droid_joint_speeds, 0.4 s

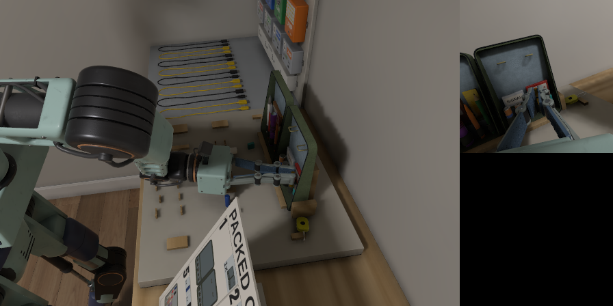R joints 28 76 36 124 -2 -103 145, 620 -8 95, 97 -24 -5, -24 -97 0, 9. Torso joints 407. Base. Camera 449 -481 618, 8 73 -68, 99 -15 -4

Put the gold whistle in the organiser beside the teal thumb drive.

[-0.01, 0.03, -0.01, -0.02, -0.01, -0.01, 0.00, 0.90, 0.000, 0.000, 0.000, 0.000]
